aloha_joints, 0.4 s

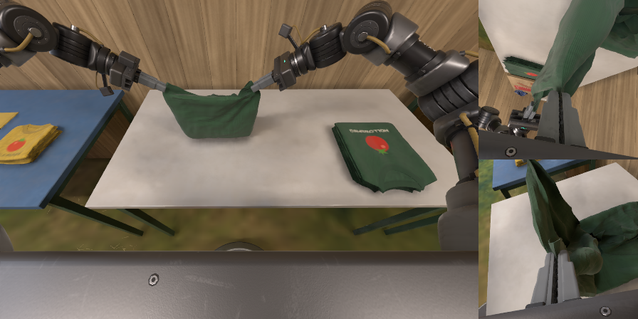R joints 91 34 -74 91 -54 20 76, 602 -52 296, 12 81 -57, 99 -14 1, 3. L joints 98 52 -84 84 -58 41 59, 603 247 296, 12 -81 -57, 99 14 0, 2. Torso joints 694. Base. Head 0 55. Camera 119 0 580, 57 0 -82, 0 -100 0
[1.703, 0.904, -1.464, 1.465, -1.009, 0.720, 1.029, 0.02, 1.587, 0.586, -1.290, 1.591, -0.937, 0.356, 1.330, 0.02, 0.694, 0.000, 0.000, 0.000, -0.001, 0.962]

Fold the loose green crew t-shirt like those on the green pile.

[1.704, 0.904, -1.465, 1.464, -1.010, 0.722, 1.028, 0.00, 1.588, 0.586, -1.290, 1.591, -0.938, 0.357, 1.330, 0.05, 0.695, 0.001, 0.000, 0.000, -0.001, 0.961]
